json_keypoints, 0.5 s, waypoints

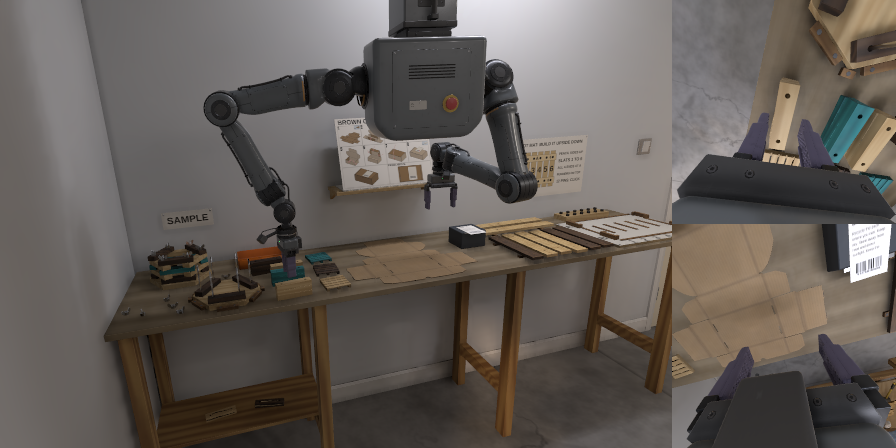R 263 -184 230, 0 0 -100, 0 -100 0, 94. L 67 429 95, 0 0 -100, 97 23 0, 42. Base. Camera -1219 447 620, 95 -14 -28, -15 -99 -5
{"right": {"points": [263.0, -183.9, 349.7, 263.0, -127.0, 229.6, 263.0, -241.0, 229.7]}, "left": {"points": [67.2, 428.9, 215.4, 97.6, 436.1, 95.5, 37.3, 421.8, 95.4]}, "base": [0.0, 0.0, 0.000]}

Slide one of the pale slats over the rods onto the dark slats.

{"right": {"points": [262.9, -183.7, 349.6, 263.0, -126.7, 229.6, 262.9, -240.7, 229.6]}, "left": {"points": [65.9, 429.8, 174.1, 96.3, 436.9, 54.1, 36.0, 422.7, 54.0]}, "base": [0.0, -0.1, 0.000]}
